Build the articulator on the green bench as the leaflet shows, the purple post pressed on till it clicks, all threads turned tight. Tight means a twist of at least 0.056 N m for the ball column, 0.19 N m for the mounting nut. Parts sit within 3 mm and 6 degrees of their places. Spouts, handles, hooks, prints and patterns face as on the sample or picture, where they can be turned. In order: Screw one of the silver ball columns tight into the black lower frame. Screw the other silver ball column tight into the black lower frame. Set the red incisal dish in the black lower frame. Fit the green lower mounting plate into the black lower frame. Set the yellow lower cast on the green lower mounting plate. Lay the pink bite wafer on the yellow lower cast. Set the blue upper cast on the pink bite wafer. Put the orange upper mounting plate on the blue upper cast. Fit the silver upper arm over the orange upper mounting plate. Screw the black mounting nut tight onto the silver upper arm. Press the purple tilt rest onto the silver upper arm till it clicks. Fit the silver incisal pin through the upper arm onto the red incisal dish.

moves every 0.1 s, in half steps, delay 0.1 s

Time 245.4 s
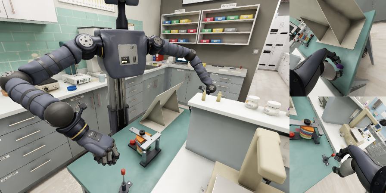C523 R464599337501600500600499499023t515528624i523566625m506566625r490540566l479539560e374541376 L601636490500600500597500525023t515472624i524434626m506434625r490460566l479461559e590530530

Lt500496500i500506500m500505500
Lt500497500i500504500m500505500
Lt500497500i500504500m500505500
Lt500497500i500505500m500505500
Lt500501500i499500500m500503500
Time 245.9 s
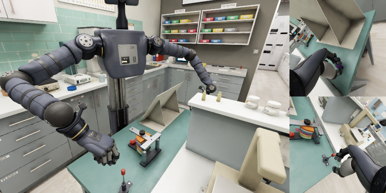C523 R465599337501600500600499499023t515528624i523566625m506566625r490540566l479539560e374541376 L601636490501600500597499525011t515468624i524441625m506442625r490460566l479461559e590530530

Lt501489497i499504498m500504498r500500499l500500499
Lt502478492i498509496m500508495r500500497l500500497
Lt502474490i498512495m499510494
Lt502477490r500500497l501500497
Lt502476490i498513495m499512494r500500497
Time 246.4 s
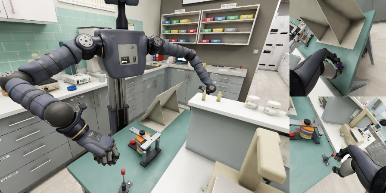C523 R465599337501600500600499499023t515528624i523566625m506566625r490540566l479539560e374541376 L601636490501600500597499525007t516465624i524443625m506443625r490460564l479461557e590530530

Lr500500497l501499498
Li497514494r500500497l500499498
hold
L500498500t502475489m500513493r500499497l500500498
L498484498i496514494l500499498
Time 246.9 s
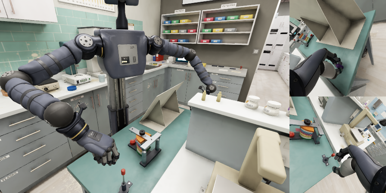C523 R465599337501600500600499499023t515528624i523566625m506566625r490540566l479539560e374541376 L601636490501600500597499525006t516464623i524443625m506444625r490460560l479460554e590530530

L493470493t502474488
L477468473500494500500i497515494r499499498l500499499
L459474451500490500500
L444476433500488500500
L436476423500486500500t501474489m498514493r500498499
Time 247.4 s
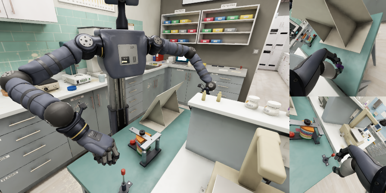C523 R465599337501600500600499499023t515528624i523566625m506566625r490540566l479539560e374541376 L597630484501600500596499529006t516464623i525443625m507443625r490458556l478459551e590526532

L433478421500486502500
L433480419500486502500
L433480419500486500500e509506475
L433480419498486500500e510508471
L433480419498486500500e508514471
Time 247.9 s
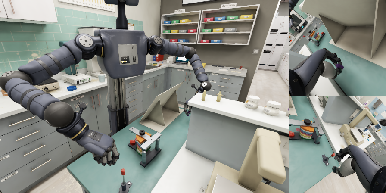C523 R465599337501600500600499499023t515528624i523566625m506566625r490540566l479539560e374541376 L579624463500600501591499541006t516464623i525443625m507443625r490457556l478458551e591527529

L431482420500488502500
L433480419500488502500
L433480419500486500500
L433478421500486500500
L433476421500488500500
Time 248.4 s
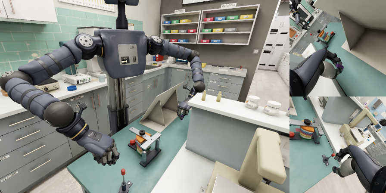C523 R465599337501600500600499499023t515528624i523566625m506566625r490540566l479539560e374541376 L560619441500600500586499551006t516464623i525443625m507443625r490457556l478459551e593533518

L433474421500488500500
L433474421500488500500e503520427
L433472421500490502500e500516422
L435468421498490502500
L436466423498490500500
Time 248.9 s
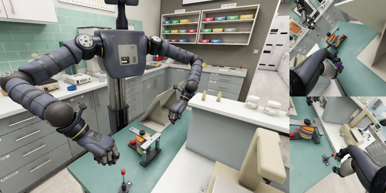C523 R465599337501600500600499499023t515528624i523566625m506566625r490540566l479539560e374541376 L542612419500600500580500560006t516464623i525443625m507443625r490457556l478459551e594539499

L436464423500492500500
L436460423500494500500
L436458423500496500500
L436460423500496500500
L438464424498494500500e467498412
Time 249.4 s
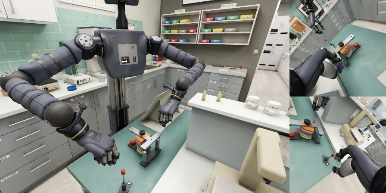C523 R465599337501600500600499499023t515528624i523566625m506566625r490540566l479539560e374541376 L524602398500600500576500565006t516464623i525443625m507443625r490457556l478459551e589542476

L441474431498494500500e466496419
L447488440500494500500
L462510455
L477528471498496500500
L490534488498496500500
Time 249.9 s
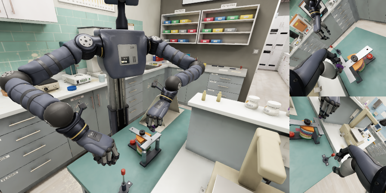C523 R464599337501600500600499499023t515528624i523566625m506566625r490540566l479539560e374541376 L510597381500600501573499569006t516464623i525443625m507443625r490457556l478459551e579543457

L498528498
L500516502
L500506502
hold
hold
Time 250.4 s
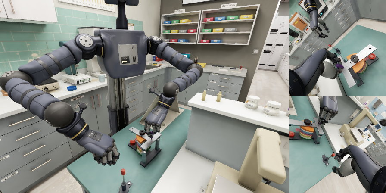C523 R465599337501600500600499499023t515528624i523566625m506566625r490540566l479539560e374541376 L508603379501600500572500570006t516464623i525443625m507443625r490457556l478459551e577546456

hold
hold
hold
L502502502495500503500
L501506504491500506500
L501510504491500506500
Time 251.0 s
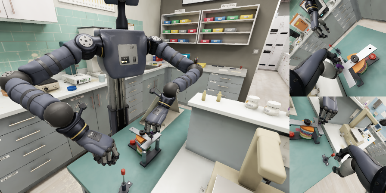C523 R464599337501600500600499499023t515528624i523566625m506566625r490540566l479539560e374541376 L509604379499600498571502570006t516464623i525443625m507443625r490457556l478459551e577547456

L502512502493500505500
L502514500
L500514500
L498516500
L500516502
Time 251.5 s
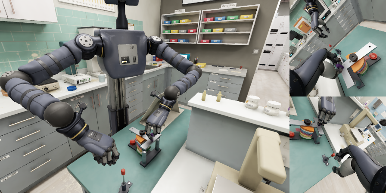C523 R464599337501600500600499499023t515528624i523566625m506566625r490540566l479539560e374541376 L509607379496600493571507570006t516464623i525443625m507443625r490457556l478459551e578550460

L502518502
L502524502
L502530502
L502536502
L504540503
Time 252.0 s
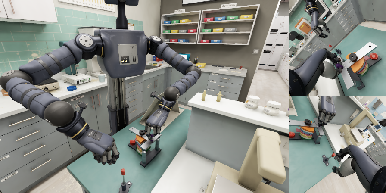C523 R464599337501600500600499499023t515528624i523566625m506566625r490540566l479539560e374541376 L508608379496600492571509570005t516464623i525444625m506444625r490457556l478458551e577551460

L504544503
L504546503
L504542503
L504536503
L504528503
L502520502
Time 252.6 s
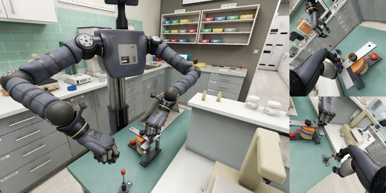C523 R464599338501600500600499499023t515528624i523566625m506566625r490540566l479539560e374541376 L508608379496600491571509569005t516464623i525444625m506444624r490457556l478459551e577551460

L502512502
L502506502
L502500502
L502500500
L500500500
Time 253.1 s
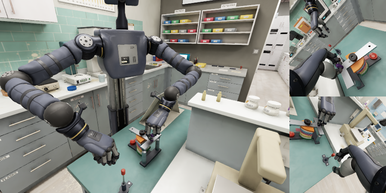C523 R464599337501600500600499499023t515528624i523566625m506566625r490540566l479539560e374541376 L509607379496600493571507570006t516464623i525443625m506443625r490457556l478458551e577551460

hold
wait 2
L500496500
L500494500
L500494500
hold
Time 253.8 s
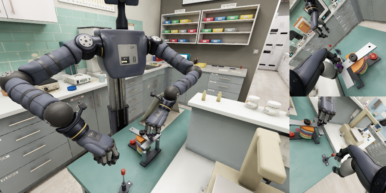C523 R464599337501600500600499499023t515528624i523566625m506566625r490540566l479539560e374541376 L508607379496600494571507570006t516464623i525443625m506443625r490457556l478459551e577550460

hold
L502498500
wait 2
L500500500
L500504500t502480492i497511496m499511495
Lt500493498i499504499m500504499
Lt500501500i500499500m500499500
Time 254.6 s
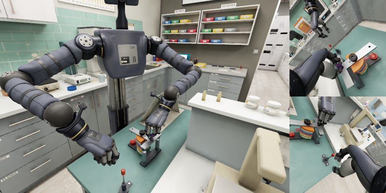C523 R464599337501600500600499499023t515528624i523566625m506566625r490540566l479539560e374541376 L509607379496600493571507570006t516464623i525443625m506443625r490457556l478459551e577550460

Lt500502500i500498500m500498500
Lt500503500i500497500m500497500
Lt500503500i500496500m500496500
Lt500505500i499495499m500493499r500502504l500501502
Lt499503501i499496500m500495500r500501503l501502506
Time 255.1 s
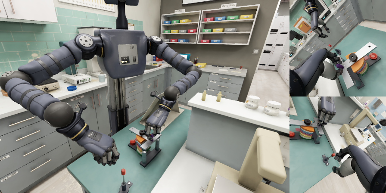C523 R464599337501600500600499499023t515528624i523566625m506566625r490540566l479539560e374541376 L508607379496600493571507570015t516469624i525438626m506439626r490457556l478459551e577550460

Lm500498500r500502506
Lr500501504l500500502
Lr500500504l500500502
Lr500500502
Lr500500502l501501503
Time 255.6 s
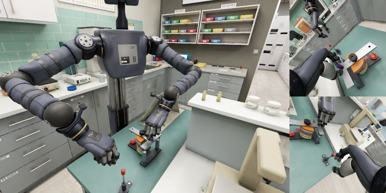C523 R464599337501600500600499499023t515528624i523566625m506566625r490540566l479539560e374541376 L508607379496600493571507570021t515471625i524435626m506435625r490459563l478460557e577550460

Lr500500502
Lr500500502
R502500500500498502500 L500498500r500501501
R516504501500486502500 L500488500
R534508503500472500500 L502474500
R553508503500458500500 L502466500
R563510501500446500500 L504460501500502500500e511476496
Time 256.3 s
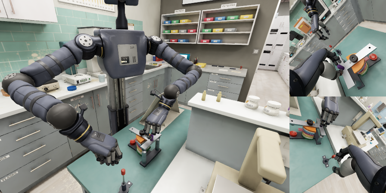C523 R468600337500600500600500509023t515528624i523566625m506566625r490540566l479539560e378544374 L508604379496600493571507570021t515471625i524435626m506435625r490460566l479461560e578549460

R555518501498448500500 L511454508502506500500e516468499
R536526505500456500500 L521452519502510498500e523466509
R515528505500474500500 L534442534504514499500e532460523
R504522503500488500500 L546434544505516497500
R498514502 L555430552505518497500
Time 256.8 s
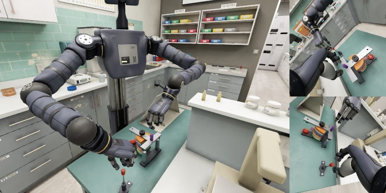C523 R480606338500600500588500548023t515528624i523566625m506566625r490540566l479539560e397551369 L513592383497600495576506565021t515471625i524435626m506435625r490460566l479461560e583541462

L560430555505518497500
L562432556505516497500
L560434553505514497500
L553442548504512499500
L544450542502508498500
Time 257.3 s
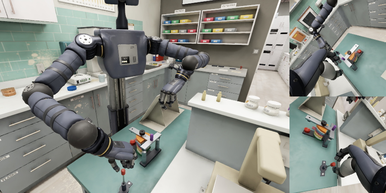C523 R479608338500600500587500549023t515528624i523566625m506566625r490540566l479539560e397551369 L529573398499600499585501553021t515471625i524435626m506435625r490460566l479461560e593530475

L532466531
L521478517502502500500
L509490508
L504496501
hold
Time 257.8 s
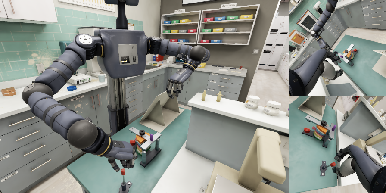C523 R479607338500600500587500549023t515528624i523566625m506566625r490540566l479539560e397551369 L537565405499600500587501549021t515471625i524435626m506435625r490460566l479461560e596526483

R500500500 L500500500
hold
hold
hold
R500514500
R500528500
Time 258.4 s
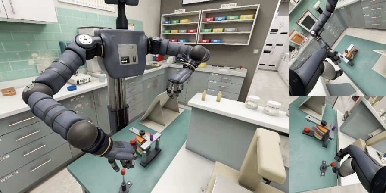C523 R479608338500600500587500549023t515528624i523566625m506566625r490540566l479539560e397551369 L537565405500600500587500549021t515471625i524435626m506435625r490460566l479461560e596526483

R500532500
R500526500498500500500
R500516502
hold
hold
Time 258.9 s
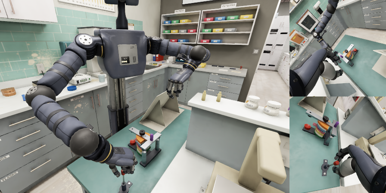C523 R479614338500600500587500549023t515528624i523566625m506566625r490540566l479539560e399554370 L537565405500600500587500549021t515471625i524435626m506435625r490460566l479461560e596526483

Rt500505500i500497500m500497500
Ri500496500m500496500
Rt500505500i500496500m500496500
Rt500504500i500496500m500496500
Rt500504500i500496500m500496500
Rt500504500i500495500m500496500
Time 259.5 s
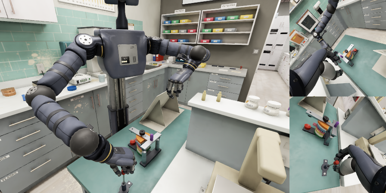C523 R479614338500600499587500549013t515533624i523561625m506561625r490540566l479539560e399554370 L537565405500600500587500549021t515471625i524435626m506435625r490460566l479461560e596526483

Rt500499500i500501500m500495500
Rt500504498i500499499m500499499
Rt501510497i499496499m500498499r500500498l500500498
Rt501512497i499495499r500500497
Rt501509497m499497498l501500497
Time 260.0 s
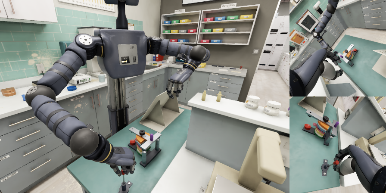C523 R479614338500600499587500549010t515535624i524560625m507558625r490540565l479539559e399554370 L537565405500600500587500549021t515471625i524435626m506435625r490460566l479461560e596526483

R500500500m499496498r500500497
Ri499494498r500500497l501501497
Rt501509498r500500497
hold
R500498500r500500497l500500498
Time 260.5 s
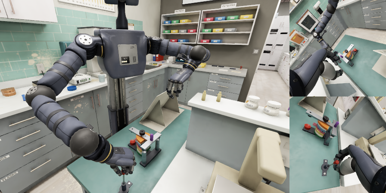C523 R479614338500600499587500549008t515535624i523559626m506558625r490540560l479540555e399554370 L537565405500600500587500549021t515471625i524435626m506435625r490460566l479461560e596526483

R500488500t501510497l500500498
R500478500i499494498r500501497l500500498
R500468500l500501498
R498460500i499493498r499501499
R498456500t501510497r499501499
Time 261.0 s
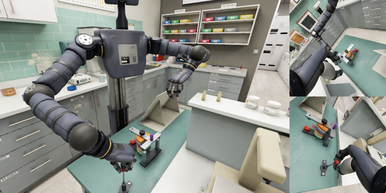C523 R479609338500600499587500549008t515536624i524560626m506558625r491541557l479541551e398553370 L537565405500600500587500549021t515471625i524435626m506435625r490460566l479461560e596526483

R500456502r499502499l500501500
R502456502t501511496m500496498e492478490
R500452508
R503446527i499492497
R504440550
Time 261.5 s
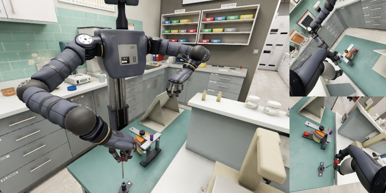C523 R479596339500600499587500549007t515536624i524559626m506558624r490543556l478542551e395547368 L537565405500600500587500549021t515471625i524435626m506435625r490460566l479461560e596526483

R504444570t501511496i498492497
R504454587
R505464595
R506470597
R506476599
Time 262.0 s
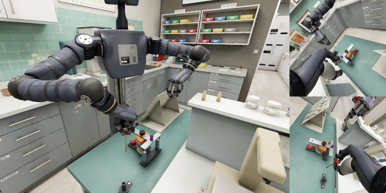C523 R481584360500600499587501549007t514536624i524559625m506557624r490543556l478542551e387544369 L537565405500600500587500549021t515471625i524435626m506435625r490460566l479461560e596526483

R506482601
R504490601
R504494601
R503498593
R504502580
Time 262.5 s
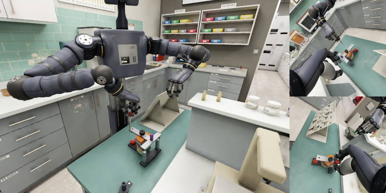C523 R482580387500600499587500549007t514536624i524559625m506557624r490543556l478542551e385544371 L537565405500600500587500549021t515471625i524435626m506435625r490460566l479461560e596526483

R503508564502500500500
R502514547
R499520526
R498522510
R500514502
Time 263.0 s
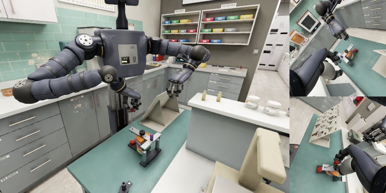C523 R483584401500600500587500549007t514536624i524559625m506557624r490543556l478542551e387549372 L537565405500600500587500549021t515471625i524435626m506435625r490460566l479461560e596526483

R500506498
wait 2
R500500500
hold
Rt503511497i498492497m500497499
hold
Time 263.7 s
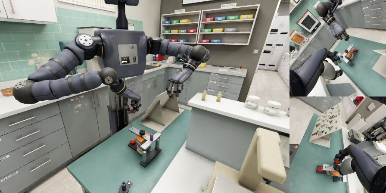C523 R483585400500600500587500549007t514536624i524559625m506557624r490543556l478542551e386550373 L537565405500600500587500549021t515471625i524435626m506435625r490460566l479461560e596526483

hold
R498502500503500495500
R496506497506500491500
R496510497506500493500
R498514500
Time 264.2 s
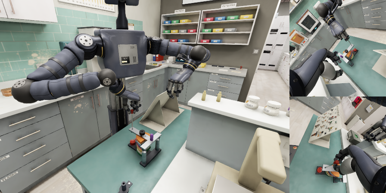C523 R483586400503600502587496549008t515536624i523559625m506557624r490543556l478542551e384549374 L537565405500600500587500549021t515471625i524435626m506435625r490460566l479461560e596526483

R500516500502500498500
R500516500
R500516500
R500518500
R500528500
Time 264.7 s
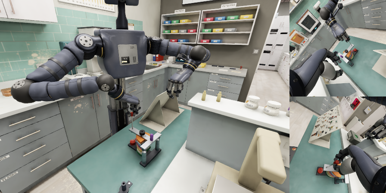C523 R483590400505600504587494549008t515536624i523559625m506557624r490543556l478542551e382550376 L537565405500600500587500549021t515471625i524435626m506435625r490460566l479461560e596526483

R500536500e497506505
R500540500e497506505
R500542500t501511497i499491497
R500542502
R500540500
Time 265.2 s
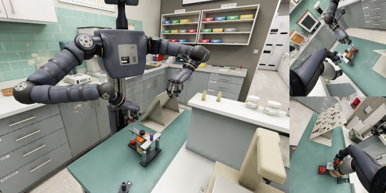C523 R483600400505600504587494549008t515536624i523559625m506557624r490543556l478542551e382552377 L537565405500600500587500549021t515471625i524435626m506435625r490460566l479461560e596526483

R500534502
R500528500
R500522500498500500500
R500516500t501509497i499493497m500498499
R500508500t500503499i499498499m500499500
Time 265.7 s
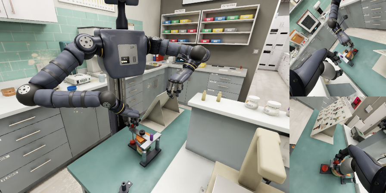C523 R483608400505600504587494549007t514536624i524559625m506557625r490543556l478542551e382555379 L537565405500600500587500549021t515471625i524435626m506435625r490460566l479461560e596526483

R500502500t500499500i500501500m500501500
Rt500498500i500502500m500502500
Rt500497500i500503500m500504500
Rt500496500i500504500m500505500
Rt501496500i500504500m500505500r500498504l501498502
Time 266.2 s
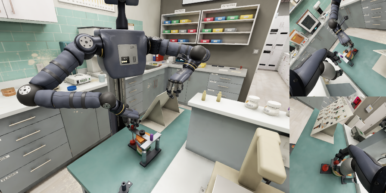C523 R483609400505600503587494549012t514533624i524561625m506560625r490543556l478542551e382555380 L537565405500600500587500549021t515471625i524435626m506435625r490460566l479461560e596526483

Ri500502500r500499504l500499503
Rr500498507l500498505
Rl500499504
Rr500501503l500500502
Rr500500502l501500502
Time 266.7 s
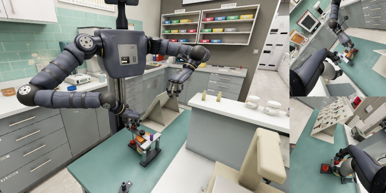C523 R483609400505600503587494549020t515529624i524565625m506565625r490540563l478539556e382555380 L537565405500600500587500549021t515471625i524435626m506435625r490460566l479461560e596526483

Rr500500502
hold
R500500502r500500501l500500501
Rt500504500i500497500m501497500l500500501
R500498502t500505500i500496500
Rt500505500i500496500m500496500
Rt500504500i500495500m500496500
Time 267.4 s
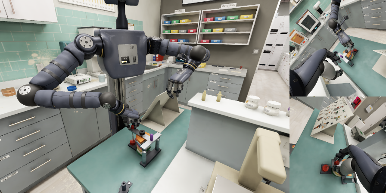C523 R483609400505600503587494549014t515533624i524561625m507562625r490541566l478539559e382556380 L537565405500600500587500549021t515471625i524435626m506435625r490460566l479461560e596526483

Rt500504500i500496500m500496500
Rt500499500i500495500m500501500
Rt500502499i499499500m500499500
Rt501508498i499498499m500497499r500500499
Rt501512496i499497498m500495498r500500497l501500497
